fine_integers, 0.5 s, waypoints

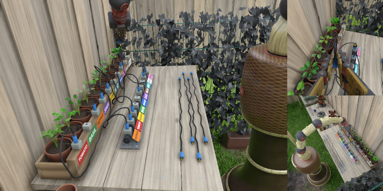R 785 -81 333, 23 -71 -67, -95 -32 1, 12. Base. Camera 524 1026 579, 13 -88 -45, -99 -11 -7
78483,-8051,33310,20324,-14477,8986,1195,0,0,0

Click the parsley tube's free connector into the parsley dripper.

77637,-27807,28601,19390,-11686,12143,4,6,-2,-3
